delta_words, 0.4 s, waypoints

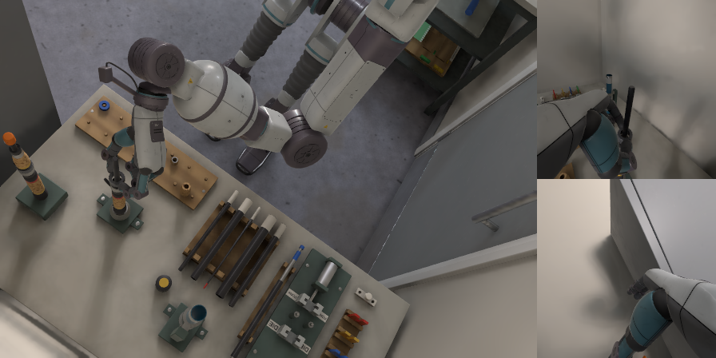R -150 474 576, 21 43 -88, -91 -25 -34, 119, tips 21 -14 152, 30 130 154, 6 130 155. L -64 977 332, -49 79 -36, -56 3 83, 13, tips 24 -35 133, 26 -81 135, 9 -55 81. Camera 1957, 23 91 34, 97 -25 0

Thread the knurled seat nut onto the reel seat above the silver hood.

R right 0t500500500 L down 9 close 4t500498499i500504499m500500500
